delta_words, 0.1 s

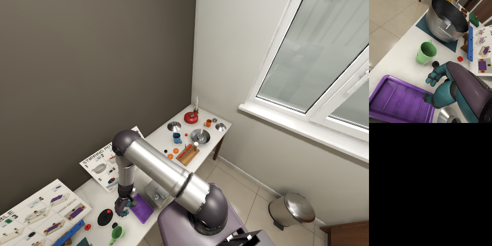R -341 922 163, 18 98 7, -68 17 -71, 23, tips 15 28 124, 23 66 125, 6 66 125, -10 40 66, -22 39 60. Base. Camera 989, 0 71 71, 100 0 0

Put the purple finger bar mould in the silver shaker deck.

R right 18 up 2 near 19 tipaway 0 open 1t500500500i500500500m500500500r500500500l500500500
